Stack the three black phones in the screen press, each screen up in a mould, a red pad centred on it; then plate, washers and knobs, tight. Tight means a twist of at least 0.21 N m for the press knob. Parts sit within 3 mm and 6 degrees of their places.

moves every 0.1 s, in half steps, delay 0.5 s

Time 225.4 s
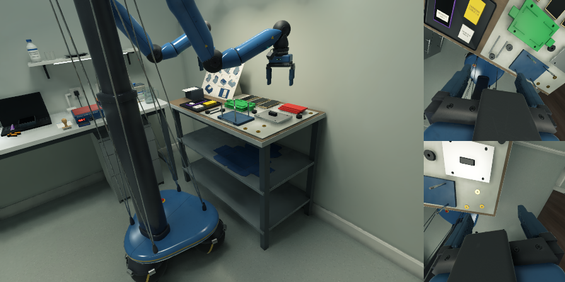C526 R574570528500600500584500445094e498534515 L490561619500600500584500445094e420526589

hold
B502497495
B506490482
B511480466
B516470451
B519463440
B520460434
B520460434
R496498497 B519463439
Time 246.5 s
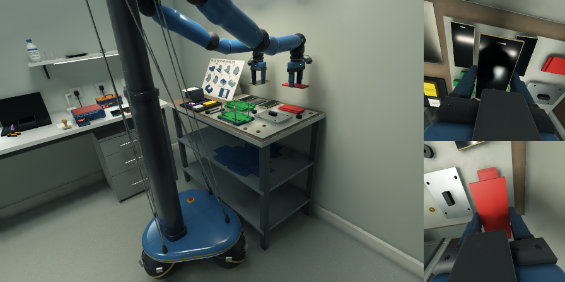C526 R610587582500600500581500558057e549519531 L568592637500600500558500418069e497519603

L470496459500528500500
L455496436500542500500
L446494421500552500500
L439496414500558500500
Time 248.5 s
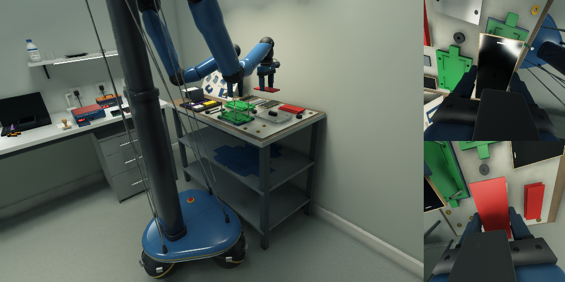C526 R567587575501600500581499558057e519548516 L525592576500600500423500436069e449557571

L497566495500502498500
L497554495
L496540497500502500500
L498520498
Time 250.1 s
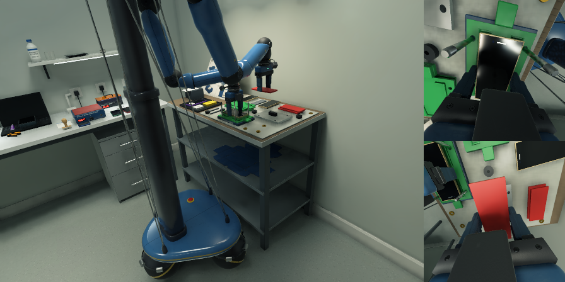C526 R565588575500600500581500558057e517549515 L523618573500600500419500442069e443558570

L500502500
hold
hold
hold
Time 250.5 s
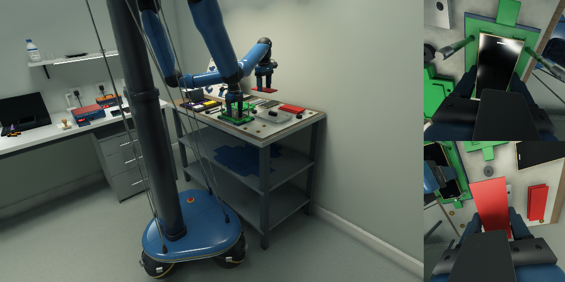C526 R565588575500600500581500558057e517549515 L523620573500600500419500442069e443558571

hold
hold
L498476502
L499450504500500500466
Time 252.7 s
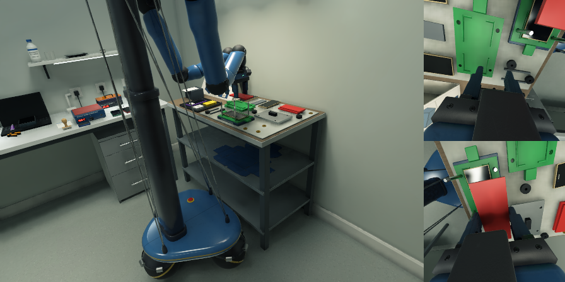C526 R530594574501600500581500558057e500557503 L520600619499600499419499442046e452555582

R496520499 L500516516
R498504498
hold
hold
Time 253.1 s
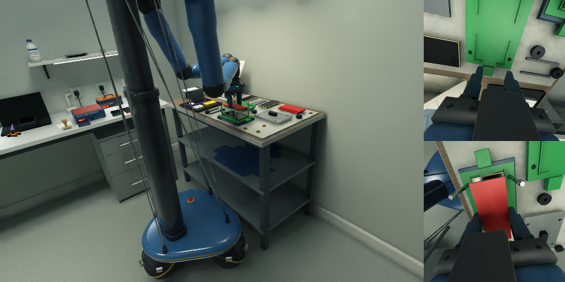C526 R523609574500600500581500558057e497558499 L519610638499600499419499442046e456553590

hold
hold
R500504500
R502510500
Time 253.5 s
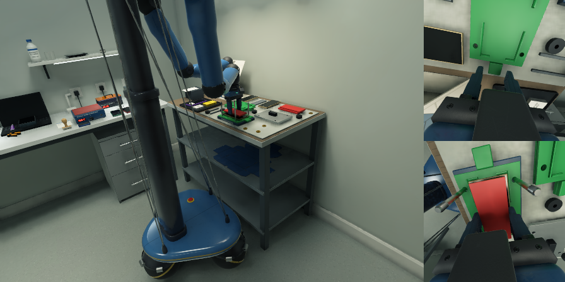C526 R522616574500600500581500558057e497558498 L519614643499600499419499442046e457552593

R502514500
R500514500500502500511
hold
hold
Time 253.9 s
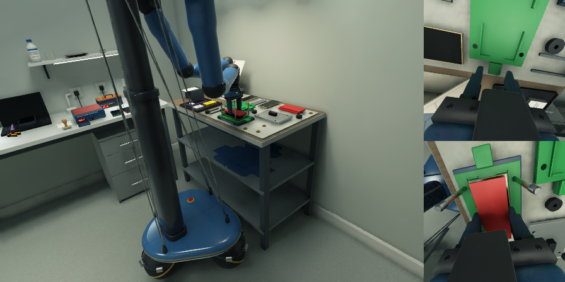C526 R523616574500600500581500558057e497558498 L519614643499600500419499442046e457552593

hold
L500500500
R500500500
hold
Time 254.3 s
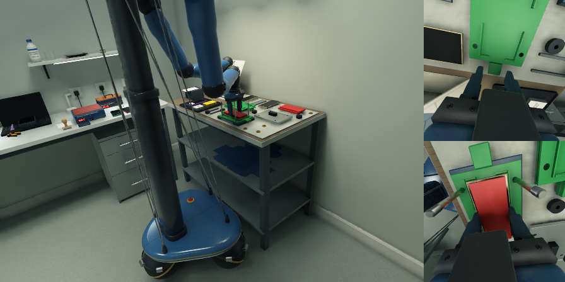C526 R523618574500600500582500558057e497558498 L519614643500600500419499442046e457552593

hold
R504480503
R509464509500500500478
R518464517
R527474524
R543486539
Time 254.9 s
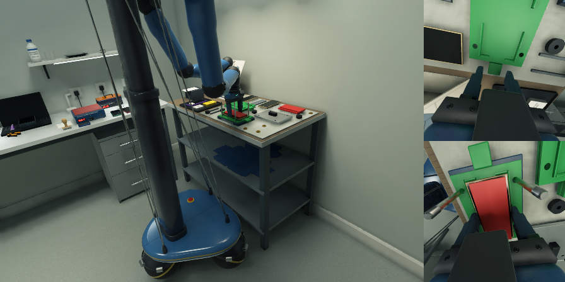C526 R523619574500600500582500557068e497558498 L519614643499600500419499442046e457552593

R555494553
R561498562
R565502563
R563506560
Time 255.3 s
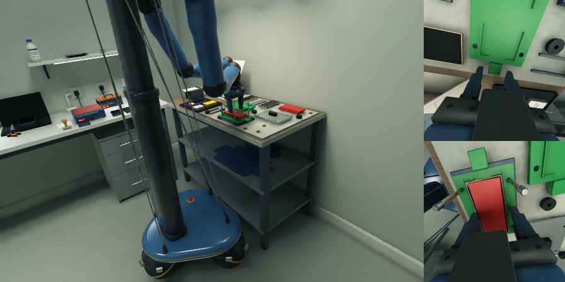C526 R525613576500600500582500557068e498557500 L519614643500600500419499442046e457552593

R558510556
R544512541
R528512527502498498500
R512508512
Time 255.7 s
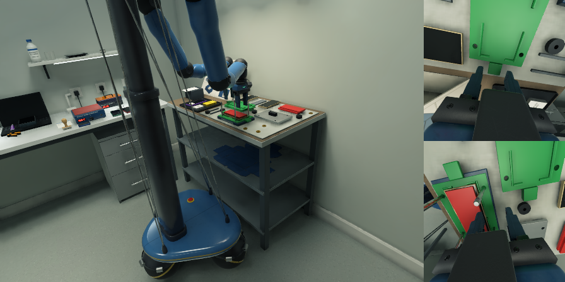C526 R536611586500600500582500557046e504553513 L519614643500600500419500442046e457552593

hold
hold
hold
R496512501 L496512499
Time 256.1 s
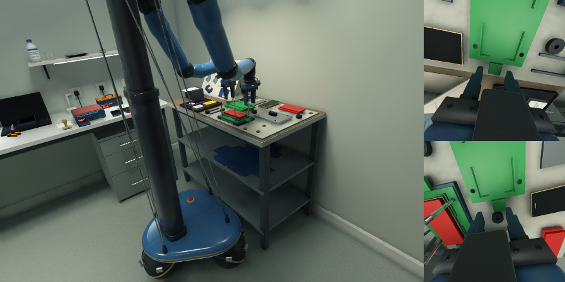C526 R548614598500600499582501557046e513544527 L519614643499600500419499442046e457552593

R494524501 L494526499
R496528499 L494530499
R498526500 L498526500
R498514500 L500516500
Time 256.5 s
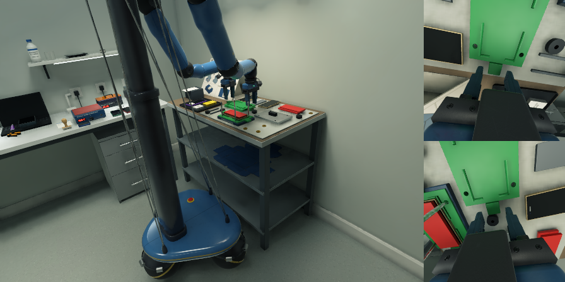C526 R550615600500600500581500558046e515543529 L519614643499600500419499442046e457552593

hold
hold
R500500500500500500472 L498498500500500500472
hold
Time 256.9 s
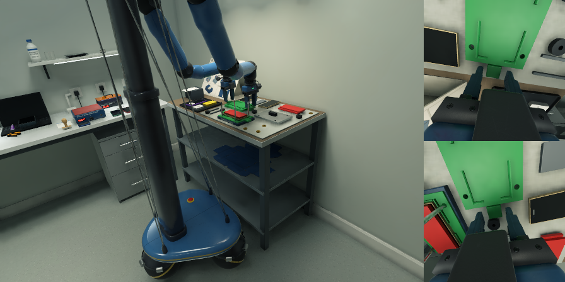C526 R549619600500600500581500558046e514543529 L518619643499600500419499442046e457552593

L500500500
hold
hold
hold
hold
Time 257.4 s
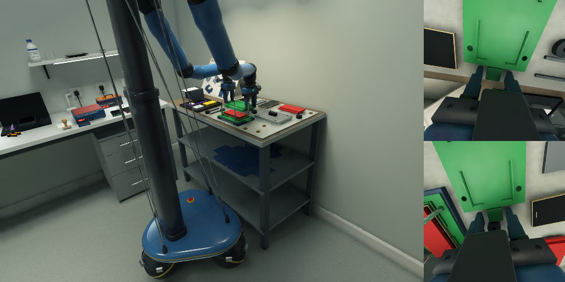C526 R549621600500600500581499558046e515542530 L518621643499600500419499442046e457552593

hold
R499472494 L499472494
R496442487 L498442488
R495416483 L497416481
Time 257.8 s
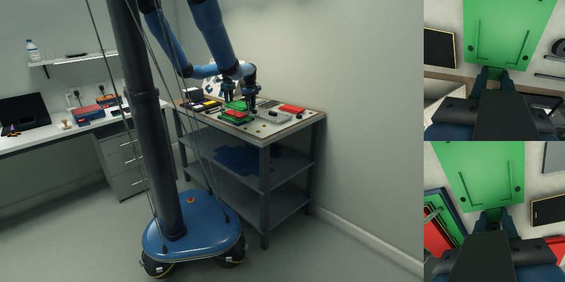C526 R549621600501600500581499558029e515542530 L518621643499600500419499442029e457552593

R494404477 L494402475
R491408466 L491408464
R487424453 L489424452
R482454430 L485454429
R478480408 L481480404500500500500
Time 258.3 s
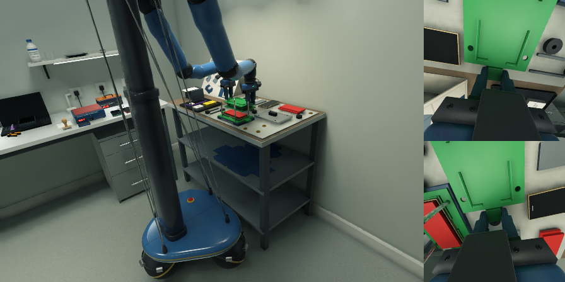C526 R549613598501600500582499558029e513544527 L518613641500600500418499442029e456552592

R474494395 L476494391
R472498392 L475498389
R472504394498502502500 L476504391
R475508403 L479510400
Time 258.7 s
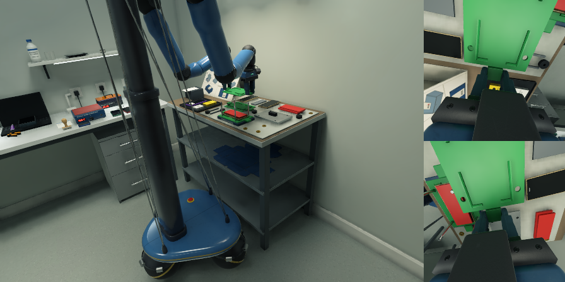C526 R547594589501600501581499558029e511549520 L516594632500600500418500442029e453554588

R481516426 L484518423
R487522453 L490522450
R493516479 L496516475
hold
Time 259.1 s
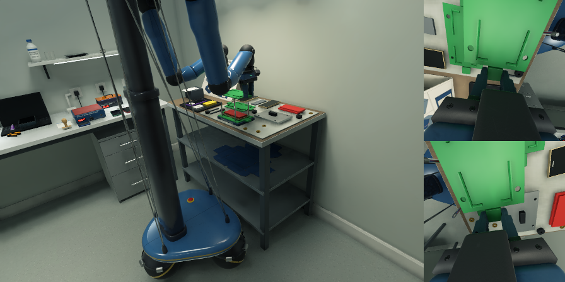C526 R541593566501600501582499558029e503556502 L511593609500600500419500442029e443558578

hold
hold
R499506504 L504504501
R499514506 L505510505
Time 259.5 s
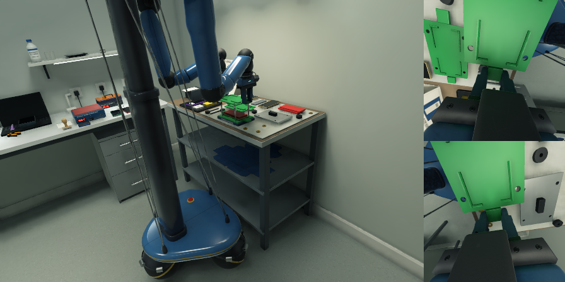C526 R538597552501600501582499558029e495559488 L507597595499600500418499442029e434559572

R497528506 L503526505
R497546504 L504542501
R497562504 L502556500
R497568504 L502560500
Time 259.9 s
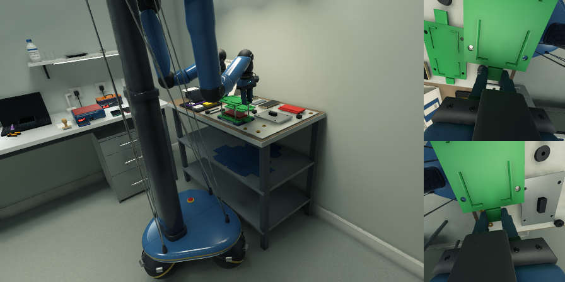C526 R538597552501600500582499558029e495559487 L507597595499600499418499442029e434559572

R497560504 L502552500
R497546504500500500513 L504538501500498498513
R497528504 L502520500
hold
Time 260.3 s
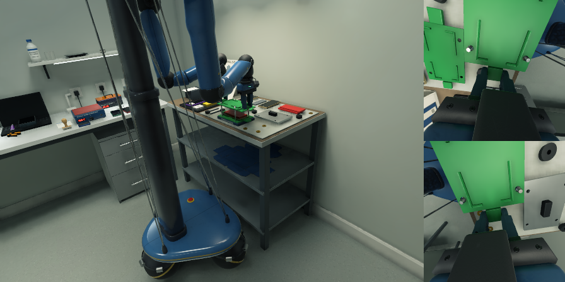C526 R538605552500600500582500557029e494559487 L507605595499600500418499443029e433559571

L502498500
R500500500 L502498500498500498500
L500500500
hold
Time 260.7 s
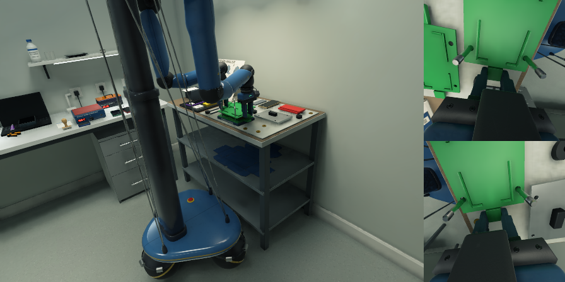C526 R538616552500600501582500558029e493559485 L507615595498600500418499442029e432559571

hold
hold
R506476503 L503476505500496500500
R513452506500500500532 L508452513500492500540
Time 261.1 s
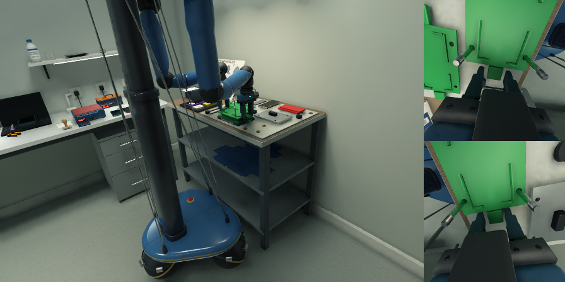C526 R537616553500600501582500558042e493559486 L508615595500600500419500442042e432559571

R532444515 L522446530500480500540
R553446522 L537450548500464500540
R574458532 L550460567500454502540
R587470538 L555470577500446502534
R591474540 L558474580500444500500
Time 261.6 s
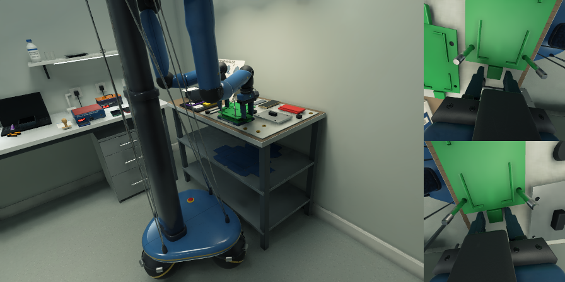C526 R538614553500600501582500558042e494559486 L508613596500600500419500441042e432559571

R589474540 L558474580502444500500
R587474538 L556474580502444500500
R588474536 L557474578500444498500
R589474538 L557474578500444498500
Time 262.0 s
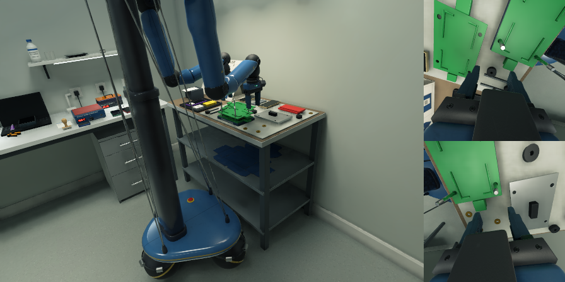C526 R549603557500600501582500558062e501558495 L515602605500600500436500423066e443558576

R589476540 L556474580500444500500
R591476540 L558474580502444500500
R589474538 L558474580502444500500
R586474536500500498500 L557476578500444500500
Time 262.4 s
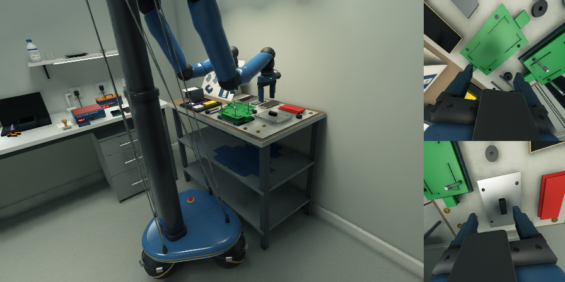C526 R569598566499600500582500558074e515552508 L528597623499600500474500403086e459553586

R580476535 L551482573500448498500
R562480528 L540494557502460498500
R542486519 L529504537502472500500
R519494507 L513504518500486500500
